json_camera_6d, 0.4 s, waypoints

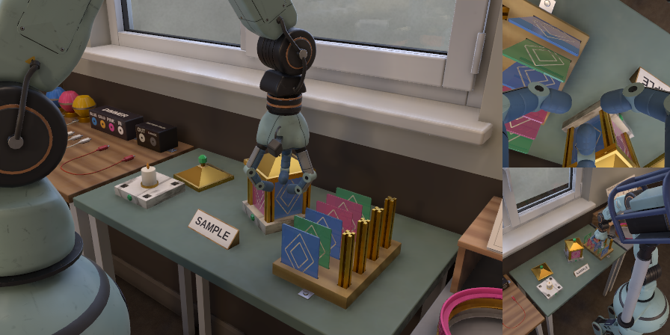R 55 39 868, -1 91 41, -74 -28 61, 29, tips 0 -23 132, 20 11 132, -20 11 133. Base. Camera 547, -1 -91 -41
{"arm": {"position": [0.055, 0.039, 0.868], "rotation": [-0.667, 0.301, -0.681, -0.745, -0.278, 0.607], "gripper": 0.029, "thumb": [0.000, -0.023, 0.132], "index": [0.020, 0.011, 0.132], "middle": [-0.020, 0.011, 0.133]}, "base": [0.000, 0.000, 0.000]}

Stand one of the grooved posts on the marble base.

{"arm": {"position": [0.163, 0.095, 0.779], "rotation": [-0.643, 0.311, -0.700, -0.766, -0.259, 0.589], "gripper": 0.029, "thumb": [0.000, -0.022, 0.133], "index": [0.020, 0.011, 0.133], "middle": [-0.020, 0.011, 0.133]}, "base": [0.000, 0.000, 0.000]}
